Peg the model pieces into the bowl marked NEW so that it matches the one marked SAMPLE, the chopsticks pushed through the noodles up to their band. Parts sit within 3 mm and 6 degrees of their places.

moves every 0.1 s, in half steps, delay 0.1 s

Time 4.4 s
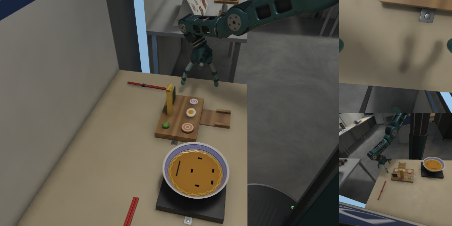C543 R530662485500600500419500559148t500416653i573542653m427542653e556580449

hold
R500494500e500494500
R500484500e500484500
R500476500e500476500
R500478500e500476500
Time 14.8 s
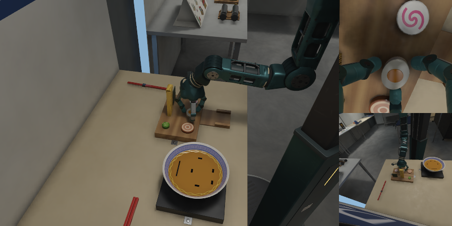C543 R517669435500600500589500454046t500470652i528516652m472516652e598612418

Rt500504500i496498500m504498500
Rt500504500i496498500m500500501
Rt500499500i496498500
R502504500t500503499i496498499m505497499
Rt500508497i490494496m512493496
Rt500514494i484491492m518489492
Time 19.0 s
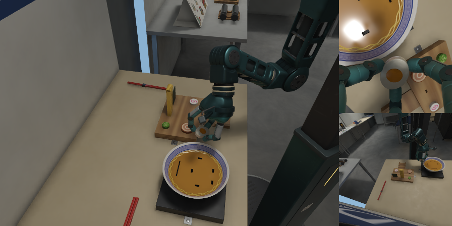C543 R522641383474596507479487597037t500474652i523513652m476514652e588612416

R492496456483568479500i486488493m514488493
R494504459485564480500i486488493m514488493
R495512463489556482500i486488493m514488493
R495518469490546486500i487488493m514488493
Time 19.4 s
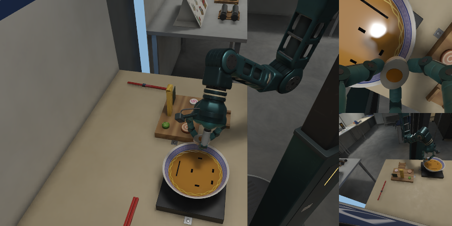C543 R520641374493600503527499596037t500474652i523513652m476514652e584611413

R497526479493530491500i487488493m514488493
R500530490497518493500i487488493m514488493
R501524496498508498500i487488493m513488493
R500514500i487488493m513488493
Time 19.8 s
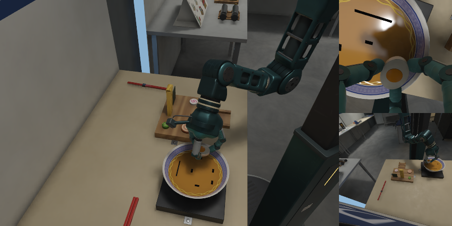C543 R520647369501600500546500589037t500474652i523513652m476514652e584611413

R500506500i487488493m513488493
R500502500t500514494i487488493m513488493
Ri487487493m513488493
Ri487487493m513488493
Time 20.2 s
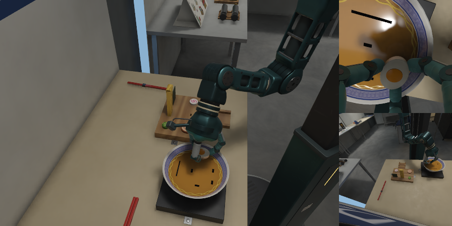C543 R520648369500600500546500589037t500474652i523513652m476514652e584611413

Ri487487493m513488493
R499500504500490500500i487487493m513488493
R499500504500482500500i487487493m513488493
R500500502500488500500i487487493m513488493
Ri487487493m513488493
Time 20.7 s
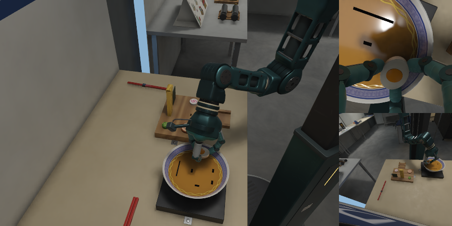C543 R520648370500600500539500592037t500474652i523513652m476514652e584611413

R500500500i487487493m513488493
Ri487487493m513488493
R500500500i487487493m513488493
R500502500i488487493m513488493
R500504500500498500500i488487493m512487493
R500506500i488487493m512487493
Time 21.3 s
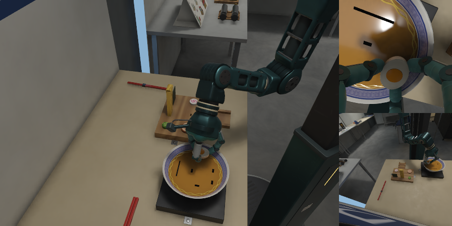C543 R520649370500600500538500592037t500474652i523513652m476514652e584611413

R500508500i488487493m512487493
R500508500i488487493m512487494
R500508500i488487493m512487494
R500508500i488487493m512487494
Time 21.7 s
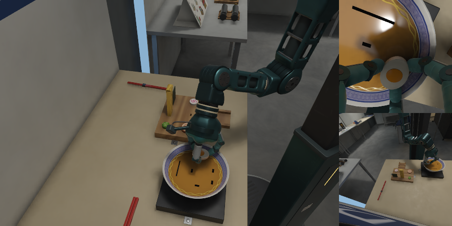C543 R520650370500600500538500592037t500474652i523513651m476514652e584611413

R500506500i488487493m512487494
Ri488487493m512487494
Ri488487493m512487494
R500500500i488487493m512487494
Rt500515494i488487493m512487494
Rt500511496i491491496m509491496
Rt500504499i497497499m503497499
Rt500499500i501500500m499500500
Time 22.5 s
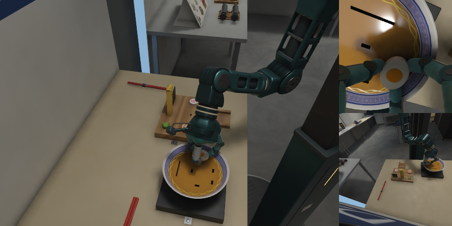C543 R520651370500600500538500592039t500473652i523514652m475514652e584611413

Rt500499500
Rt500498500i501501500m499501500
Ri502501500m498501500
Rt500494500i505503500m495503500
hold
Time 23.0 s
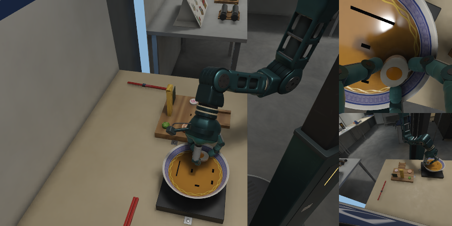C543 R520651370500600500538500592046t500469652i526515652m472516652e584611413

Ri504502500m497501500
Rt500498500
hold
hold
R500488502t500505500i497498500m504498500
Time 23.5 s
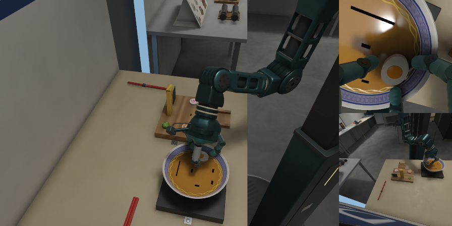C543 R520651370500600500538500592053t500465652i530517652m470518652e584611413

R499474504
R494464511500498500500i497498500
R487462522500496500500t500502500i498499500m502499500
R473474544500492500500t500506498i492496498m508496498
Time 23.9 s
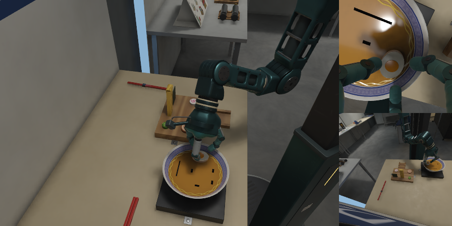C543 R518644372500600500537500593044t500470652i526515652m473515652e582611413

R462490565498488500500t500501500i499500500m501500500
R455504580498484500500t500499501
R453514584500484500500t500497501i503502501
R451522582500484500500m499501501
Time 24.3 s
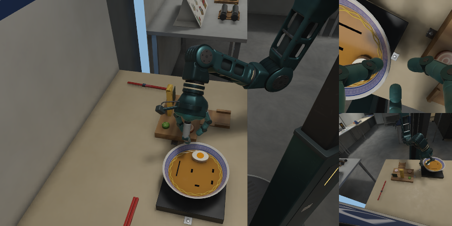C543 R509644389500600498527502596042t500471653i525514652m475515652e575610416

R452530580502484500500
R454534578502484500500
R454536576502484500500
R454540576502484500500
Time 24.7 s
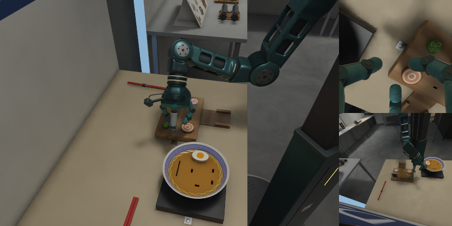C543 R499652406500600499514501599043t500470652i526515652m474515653e566607420

R457544572502484500500
R467546560502488500500
R476548541502492500500
R487546520
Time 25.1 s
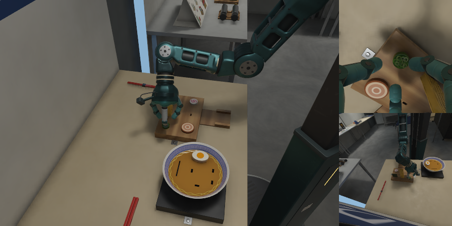C543 R492661418501600499506501600043t500470652i526515652m474515653e559603425

R497540508
R502528500
R500516498
hold
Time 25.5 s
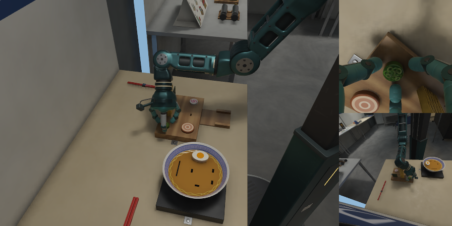C543 R491669420500600500505500600043t500470652i526515652m474515653e556602426

hold
R500500502t500503500i498499500m502499500
R499500504t500505500i497498500m504497500
R499500504500500502500t500505500
Rt500505500i497498500m504497500
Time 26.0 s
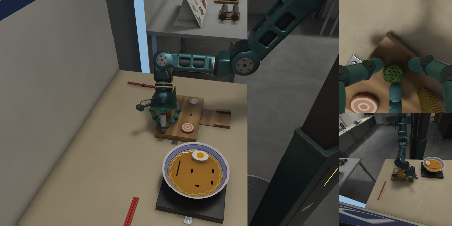C543 R491669420500600500505500600037t500474652i524514652m477513653e556602426

Rt500501500i497498501m504497500
Ri497498501m504497500
Rt500499500i496498500m505497500
Ri495497500m500500499
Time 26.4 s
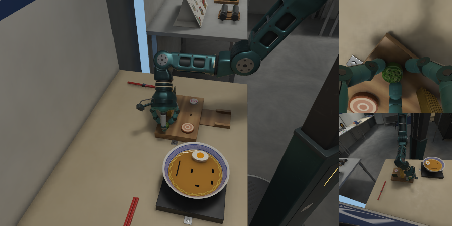C543 R491669420499600500505500600031t500475653i520512653m480511653e556602426

Ri495497500
Ri495497500m499501500
Ri495497499
Ri495497499
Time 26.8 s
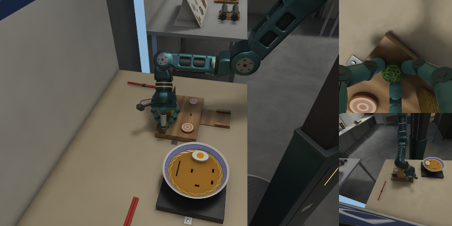C543 R491669420499600500505500600028t500474653i515509653m480512653e556602426

Rt500507498i494497497m506496497
Rt500512496i489494494m513493494
R500500500t500512495i488493493
R500492500
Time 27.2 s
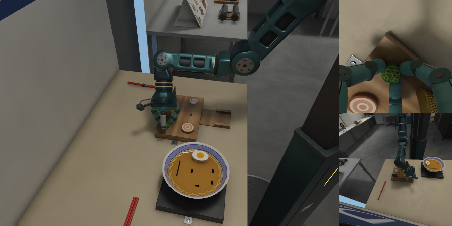C543 R491669420499600500505500600024t500475653i513508652m481511652e556602426

R500482500
R502466498m512493494
R505454493t500511495i488493493m512492494
R514450474t500512495m513492494
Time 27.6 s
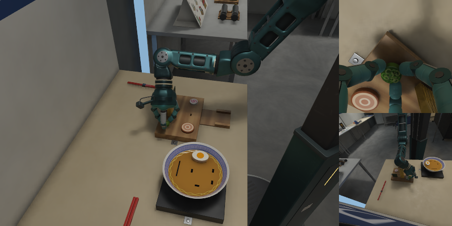C543 R491663420499600500505500600024t500476652i513507652m481511652e557603426

R523448453t500513495i486492492m514491493
R532448436t500514494i485491491m516490492
R540450425t500515494
R542454421m516490492
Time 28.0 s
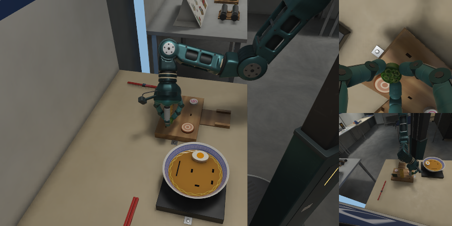C543 R496652409499600500505500600024t500476652i513507652m482511652e564606420

R543456419m516490492
R543460417498498498500
R543464417
R541470415i485491491m516490492
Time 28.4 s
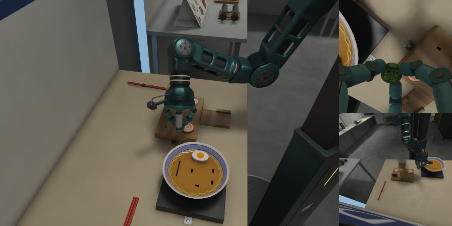C543 R506643391500600500504500600024t500476652i513507652m481511652e569608415

R544480412m516489491
R544490412i485491491m516489491
R544496410i485491491m516489491
R544502410i485491491m516489492
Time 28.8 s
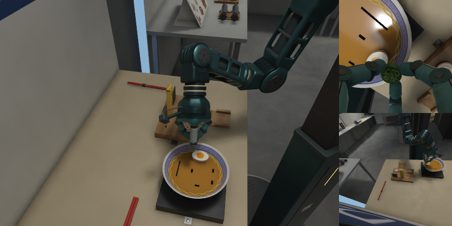C543 R515639371500600500504500600023t500476652i513507652m482511652e573608409

R544508412i485491491m516489492
R538514423i485491491m516489491
R529522440i485491491m516489491
R518528462i485491491m516489491
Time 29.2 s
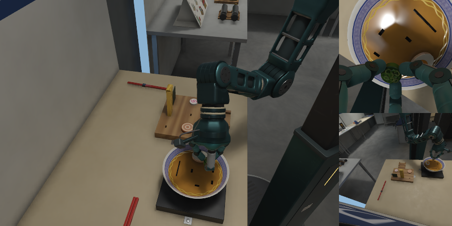C543 R524641353500600500504500600023t500476652i513507652m482511652e575608404

R509532483i485491491m515489491
R503526496i485491491m515489491
R500514500i485491491m515489491
R500506500i485491491m515489492
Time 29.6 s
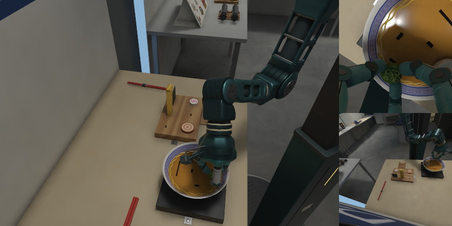C543 R526647349500600500504500600023t500476652i513507652m482511652e577609405

Ri485491491m515489492
Ri485491491m515489492
Ri485491491m515489491
Ri485491491m515489491
R498502500500502500500i485491491m515488491
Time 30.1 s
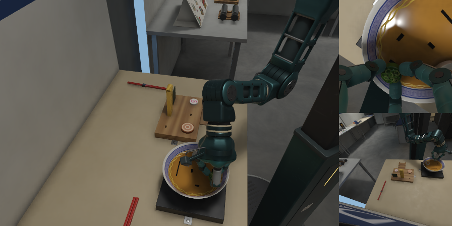C543 R526647349500600500504500600023t500476652i513507652m482511652e577609405

R496506499i485490491m515488492
R496508499i485490491m515488492
R498510500i486490491m515488491
R500510500i486490491m515488491
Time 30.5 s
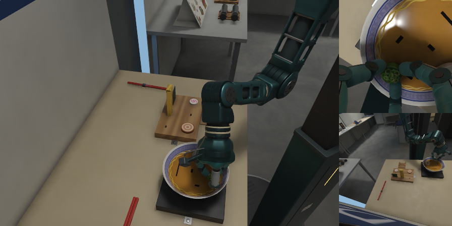C543 R525649349500600500505500600023t500476652i513507652m482511652e577609405

R502510500i486490491m515488491
R500508500i486490491m515488491
R500508500i486490491m515488491
R500510500i486490491m515488491
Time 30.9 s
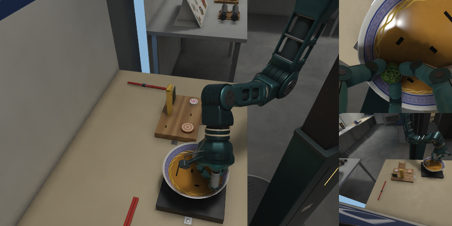C543 R525651349500600500505500600023t500476652i513507652m482511652e577609405

R500510500i486490491m515488491
Ri486490491m515488491
Ri486490491m515488491
Ri486490491m515488491
Ri486490491m515488491
Rt500511496i489493494m511490494
Rt500504498i496497498m504497498
Rt500499500i501500500m499500500
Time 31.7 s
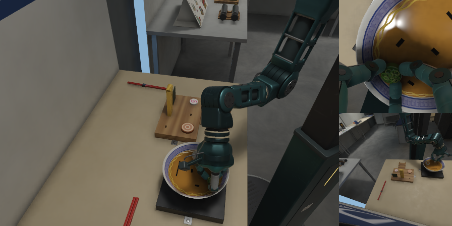C543 R525652349500600500505500600024t500476652i513507652m481511652e578609405

Rt500499500i501501500
Rt500499500i501501500m499501500
Rt500498500i502501500m498501500
Rt500496500i505503500m496502500
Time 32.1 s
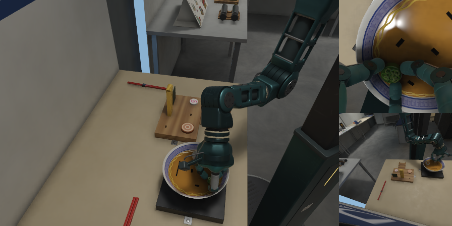C543 R525652349500600500505500600029t500473653i515509652m479512652e578609405

Rt500496500i509505500m496502500
Rt500498500i508505500
hold
hold
